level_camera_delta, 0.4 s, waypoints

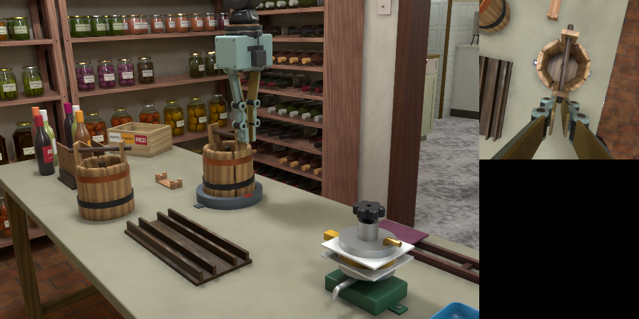R 8 266 1146, 0 100 1, 75 0 66, 10. Base. Camera 1243, -1 28 96, 100 4 0

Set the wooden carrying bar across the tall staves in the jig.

R495500496500512500490 B500500500
